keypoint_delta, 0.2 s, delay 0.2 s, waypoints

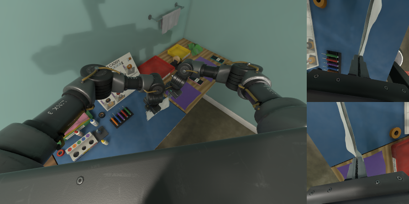R 116 679 456, -12 98 15, -62 -19 76, 3. L -19 678 345, -12 98 15, 62 19 -76, 3. Camera 845, 0 86 51, 100 0 0

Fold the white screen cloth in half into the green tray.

R502458499494500508492495516 L491458512490496515497496509
